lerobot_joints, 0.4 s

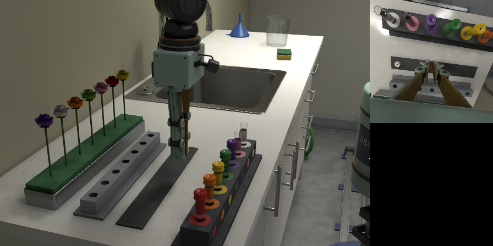R joints -8 40 98 0 42 48, 826 108 85, 1 0 -100, 65 76 1, 11. Torso joints 148. Base. Camera 1194 1057 562, -35 -86 -38, -93 37 0
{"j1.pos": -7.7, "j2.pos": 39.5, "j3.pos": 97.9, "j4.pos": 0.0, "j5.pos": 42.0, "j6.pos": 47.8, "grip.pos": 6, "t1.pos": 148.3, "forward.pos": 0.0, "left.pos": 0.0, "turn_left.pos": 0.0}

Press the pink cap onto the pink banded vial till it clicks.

{"j1.pos": -9.8, "j2.pos": 30.9, "j3.pos": 108.5, "j4.pos": 0.0, "j5.pos": 40.6, "j6.pos": 50.6, "grip.pos": 4, "t1.pos": 148.2, "forward.pos": 0.0, "left.pos": 0.0, "turn_left.pos": 0.0}
